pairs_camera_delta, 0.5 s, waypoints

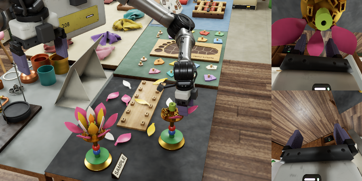R -218 -74 719, 5 83 55, 68 -43 60, 94. L 207 72 1256, 13 84 52, 44 -52 73, 60. Base. Camera 975, -5 -83 -55

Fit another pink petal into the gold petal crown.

L: position x=-4 y=-67 z=-44 rotation rx=+0.4 ry=+0.0 rz=-0.1 | base forward=+0 left=+0 turn_left=+0.0
